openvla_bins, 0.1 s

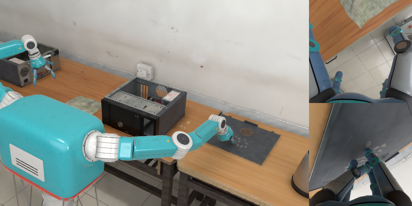R 395 195 1842, 44 48 76, 60 -79 15, 0, tips 0 19 113, 18 0 131, 0 23 131, -18 0 131. L -614 -152 1941, 17 75 64, 92 11 -37, 124, tips 0 69 123, 96 0 108, 0 -69 123, -90 0 114. Camera 1137, 3 -85 -52

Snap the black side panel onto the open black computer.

128 129 129 128 128 128 0 128 128 128 128 128 128 128 128 128 128 128 128 128 128 128 128 128 128 251 128 128 128 128 128 128 128 128 128 128 128 128
